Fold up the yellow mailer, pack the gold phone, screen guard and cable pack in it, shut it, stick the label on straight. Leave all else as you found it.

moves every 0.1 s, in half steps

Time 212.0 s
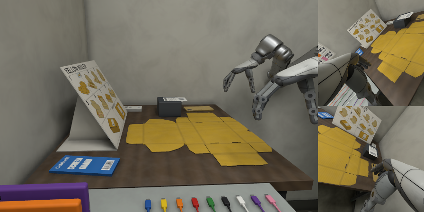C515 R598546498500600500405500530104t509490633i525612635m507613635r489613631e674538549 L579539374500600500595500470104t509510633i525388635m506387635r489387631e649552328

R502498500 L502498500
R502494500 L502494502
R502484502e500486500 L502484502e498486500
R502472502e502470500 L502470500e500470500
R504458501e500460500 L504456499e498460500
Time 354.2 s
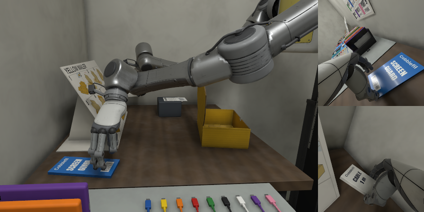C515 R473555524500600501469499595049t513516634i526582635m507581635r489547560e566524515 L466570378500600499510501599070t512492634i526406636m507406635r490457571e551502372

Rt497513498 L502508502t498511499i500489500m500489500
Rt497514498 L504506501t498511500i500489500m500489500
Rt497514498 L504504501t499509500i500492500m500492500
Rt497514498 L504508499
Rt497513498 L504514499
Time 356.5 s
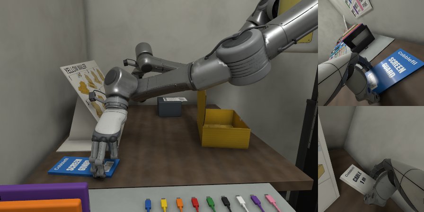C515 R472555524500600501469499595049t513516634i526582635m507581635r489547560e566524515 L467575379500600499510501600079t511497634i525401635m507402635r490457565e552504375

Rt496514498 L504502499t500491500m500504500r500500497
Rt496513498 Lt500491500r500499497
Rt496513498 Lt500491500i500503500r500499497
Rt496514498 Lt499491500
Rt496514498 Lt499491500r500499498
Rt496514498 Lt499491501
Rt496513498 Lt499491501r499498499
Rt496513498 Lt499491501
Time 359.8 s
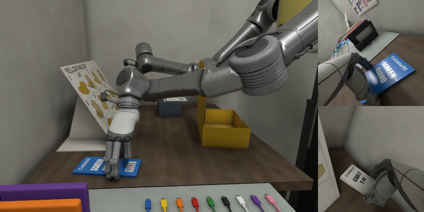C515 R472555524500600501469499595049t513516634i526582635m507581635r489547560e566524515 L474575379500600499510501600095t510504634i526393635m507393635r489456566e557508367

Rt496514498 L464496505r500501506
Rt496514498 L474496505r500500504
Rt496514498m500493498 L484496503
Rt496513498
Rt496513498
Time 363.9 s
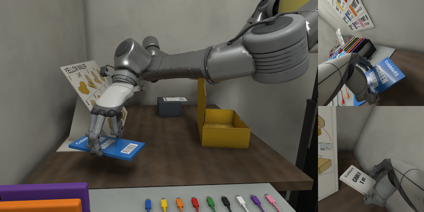C515 R474548525499600501443499582049t513516634i526582636m508581635r489547560e571527522 L471556371499600499533501594079t511496634i526401635m507401635r489454560e557499351

R501498504500498500500t496514498 L502494498500502498500t499490500
Rt496514498 Lt499490500
Rt496514498 Lt499490500
R504492499t496514498 L502494500t499490500
R504480499t497514498e496478499 L504480499t499490500e497482505
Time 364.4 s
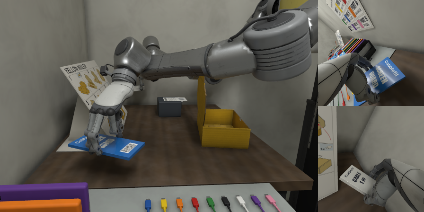C515 R474547526500600501443499582049t513516634i526582636m508581635r489547560e571527522 L471555371500600499534501594079t511496634i526401635m507401635r489454560e557498351

R502464500t497514498m499494499e496460499 L502462502t499490500e497464505
R502452500t497514498e494452499 L502452502t499490500e497456507
R504454499t497514498e494454499 L504454501t499490500e497458505
R502460502t497514498e496456499 L504460499t499490501e497462507
R502476502t497513498e498468498 L502476500t499490501e498474509
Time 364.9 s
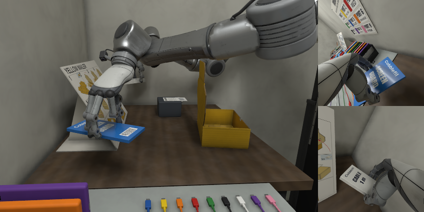C515 R474537525499600501443499582049t513516634i526582636m507582635r489547560e571516522 L471544371500600499534501594079t511496634i526401635m507401635r489454560e557488350

Rt497513498 Lt499490500
Rt496514498 Lt499490500
Rt496514498 Lt499490500
Rt496514498 Lt499490500
Rt496513498 Lt499490500
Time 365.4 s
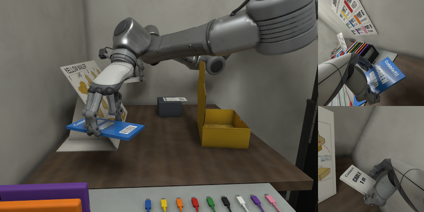C515 R474536525500600501443499582049t513516634i526582636m507581635r489547560e571515522 L471543371500600499534501594079t511496634i526401635m507401635r489454560e557486351

Rt496513498 Lt499490500 B497501499
Rt496514498 Lt499490500 B490503498
Rt496514498 Lt499490500 B479507495
Rt496514498 L508494499500500502500t499490500 B467510493
Rt496513498 Lt499490500 B457513491
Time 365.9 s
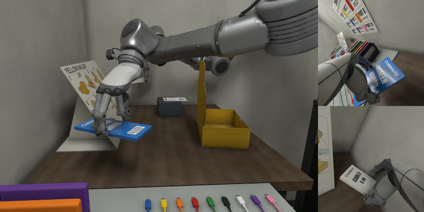C515 R483536526500600501444499583049t513516634i526582636m507581635r489547560e581515521 L477544371500600499535501593079t511496634i526401635m507401635r489454560e565486349

Rt496513498 Lt499490500 B449516489
Rt496513498 Lt499490500 B443518487
Rt496514498 Lt499490500 B440519486
Rt496514498 Lt499490500 B439520486
Rt496513498 Lt499490501 B440520487
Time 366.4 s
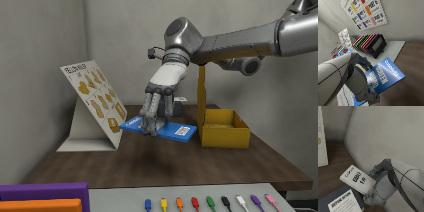C515 R515536524500600501447499585049t513516634i526582636m507581635r489547560e615515514 L502543369499600499539501592079t511496634i526401635m507401635r489454560e591486343

Rt496513498 Lt499490501 B442518487
Rt496513498 Lt499490500 B448516488
Rt496514498 Lt499490500 B455514490
Rt496514498 Lt499490500 B463512492
Rt496513498 L498500502t499490500 B474508494
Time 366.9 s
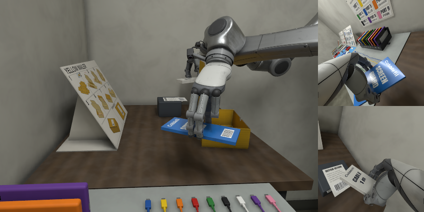C515 R548535520499600501451499587049t513516634i526582636m507581635r489547560e643515507 L529543367499600499544501590079t511496634i526401635m507401635r489454560e612486338

Rt496513498 Lt499490500 B485505497
Rt496513498 Lt499490500
Rt496513498i500494499 Lt499490500
Rt496513498 Lt499490500
Rt496513498 Lt499490500
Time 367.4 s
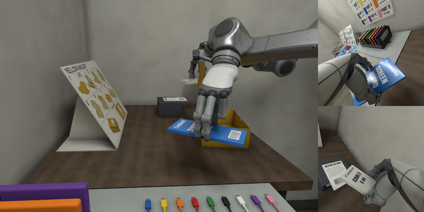C515 R551536519500600501452499588049t513516634i526582636m507581635r489547560e647515506 L531544366500600499544501590079t511496634i526401635m507401635r489454560e616486337

Rt496514498 Lt499490500
Rt496514498 Lt499490500
R502498500t496513498 Lt499490500
Rt496513498 Lt499490501
Rt496513498 Lt499490501
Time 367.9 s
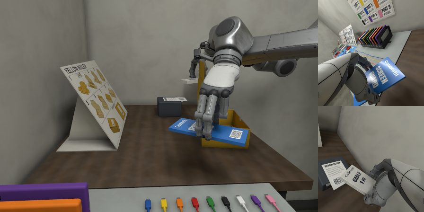C515 R552536519500600501452499588049t513516634i526582636m507581635r489547560e648515506 L532543366499600499544501590079t511497634i526401635m507401635r489454560e616486336

Rt496514498 Lt499490500
Rt496514498 L513496506500504500500t499490500
Rt496513498 L535498514500512500500t499490500
Rt496513498 L556502526500520500500t499490500
Rt496513498 L576504537500528500500t499490500
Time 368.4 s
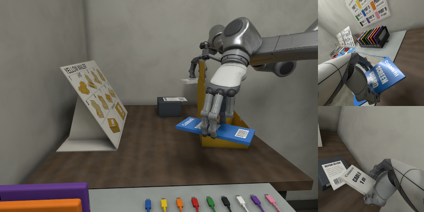C515 R552536519500600501452499588049t513516634i526582636m507581635r489547560e648515506 L538544369499600499552501586079t511496634i526401635m507401635r489454560e619489332

Rt496514498 L586504545500534500500t499490500e530516464
Rt496514498 L587504551500536500500t499490500e525512469
Rt496513498 L582506556500536498500t499490500e521512480
Rt496513498 L574506562502536498500t499490500e515512491
Rt496513498 L561504566502536498500t499490500e506508501
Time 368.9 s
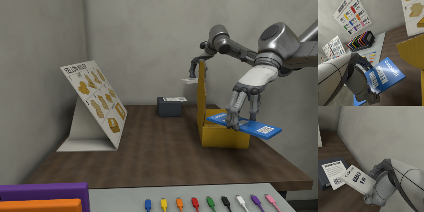C515 R552536519500600501452499588049t513516634i526582636m507581635r489547560e648515506 L559545384498600500577501564079t511496634i526401635m507401635r489454560e626492324

Rt496513498 L550506572500536498500t499490500e496508513
Rt496513498 L539506578500536498500t499490501e490506524
Rt496513498 L528504584502536500500t499490501e485504531
Rt496513498 L518504586502536500500t499490500e481502538
Rt496513498 L510504588500536500500t499490500e477502543
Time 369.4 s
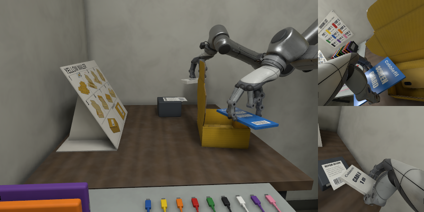C515 R552536519500600501452499588049t513516634i526582636m507581635r489547560e648515506 L568547405499600500594501535079t511496634i526401635m507401635r489454560e624494331

Rt496513498 L505504591500536500500t499490500e475498549
Rt496513498 L499504594502536500500t499490500e473494552
Rt496513498 L495504592502536500500t499490500
Rt496513498 L494502589502534500500t499490500
Rt496513498 L494502580502530500500t499490500
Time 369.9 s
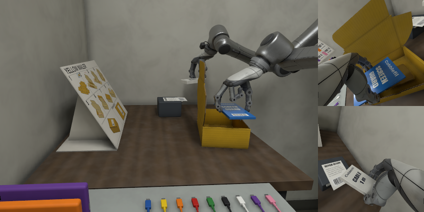C515 R552536519500600501452499588049t513516634i526582636m507581635r489547560e648515506 L567549430500600499600500502079t511496634i526401635m507401635r489454560e617493345

Rt496513498 L493500562502524502500t499490500
Rt496513498 L495500540502516502500t499490500e488490525
Rt496513498 L499498516t499490500
Rt496513498 Lt499490500
Rt496513498 Lt499490500
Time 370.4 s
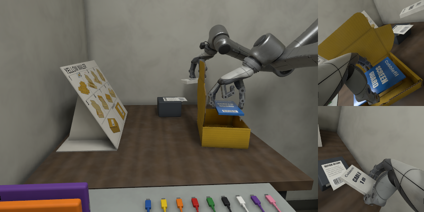C515 R552536519500600501452499588049t513516634i526582636m507581635r489547560e648515506 L566549440499600500599501490079t511496634i526401635m507401635r489454560e614492351

Rt496513498 Lt499490501
Rt496513498 L502498500t499490501
Rt496513498 L500500500t499490500
Rt496513498 L492520501t499490500
Rt496513498 L482542501t499490500
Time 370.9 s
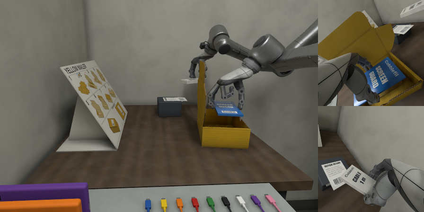C515 R552536519500600501452499588049t513516634i526582636m507581635r489547560e648515506 L565551440499600500599501490079t511496634i526401635m507401635r489454560e615492351

Rt496513498 L482564501t499490500
Rt496513498 L490578500t499490500e514528522
Rt496513498 L498572498t499490500
Rt496513498 L502552500t499490500
Rt496513498 L502534500t499490500
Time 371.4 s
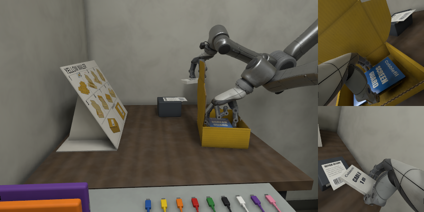C515 R552536519500600501452499588049t513516634i526582636m507581635r489547560e648515506 L562569440500600500599500490079t511496634i526401635m507401635r489454560e618499356

Rt496513498 L502524498t499490500
Rt496513498 L502512500t499490500
Rt496513498 Lt499490500
Rt496513498 L502498500t499490500
Rt496513498 Lt499490500
Rt496513498 L502498498500502500500t499492500m500504500
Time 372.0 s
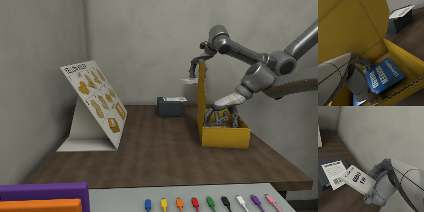C515 R552536519500600501452499588049t513516634i526582636m507581635r489547560e648515506 L562573440499600500599501490079t511496634i526401635m507401635r489454560e620501357

Rt496513498 Lt500497500i500502500m500501500
Rt496513498 L502496500500500500500t500501500i500499500m500499500
Rt496513498
Rt496513498 Li500499500m500499500
Rt496513498 Lt500501500i500499500m500499500
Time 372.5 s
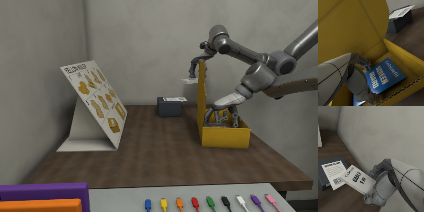C515 R552536519500600501452499588049t513516634i526582636m507581635r489547560e648515506 L562572440499600500599501489082t511498634i526400635m507399635r489454560e620501356

Rt496513498 Lt500502500i500497500m500497500
Rt496513498 Lt499505500i500495500m500495500r500501503
Rt496513498 Lt499504500m500497500r500502506
Rt496513498 Lt500502500r500503507
Rt496513498 L502496500i499500500r500502507
